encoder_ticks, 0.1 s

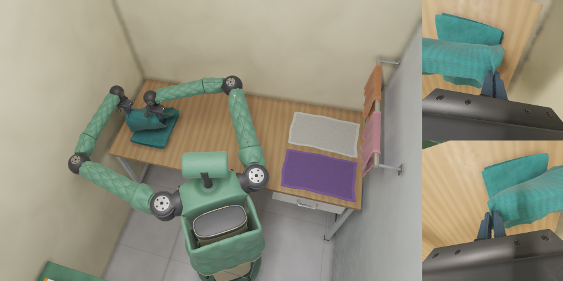R joints 106 10 -102 89 -77 81 -71, 765 173 1074, 4 -2 -100, 54 84 0, 7. L joints 98 51 -94 87 94 -90 4, 883 367 1074, 4 -3 -100, 54 84 0, 4. Torso joints 664. Base. Camera -567 40 2698, 54 -7 -84, -28 -96 -10
3260,2159,882,3063,1174,2975,1243,7,3166,2623,982,3042,3121,1026,2095,4,664,0,0,2048

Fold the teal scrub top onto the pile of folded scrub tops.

3265,2161,887,3059,1180,2983,1239,7,3169,2623,989,3041,3124,1025,2094,1,664,0,0,2048
